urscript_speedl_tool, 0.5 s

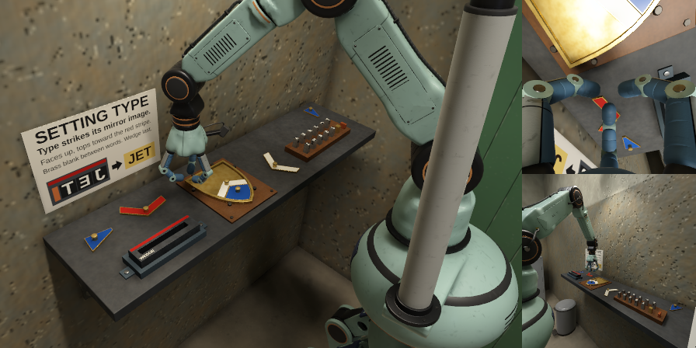R -121 623 794, 2 100 0, -7 0 -100, 24, tips 0 -20 133, 17 10 133, -17 10 132. Base. Camera 691, 5 60 80, 100 -8 0

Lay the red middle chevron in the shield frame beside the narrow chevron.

speedl(in_tool([-0.156, 0.119, 0.052, 0.01, -0.01, 0.75]), a=5)
rq_move(211)
set_thumb([0.000, 0.000, 0.000])
set_index([0.000, 0.000, 0.000])
set_middle([0.000, 0.000, 0.000])
set_base([0.000, 0.000, 0.000])
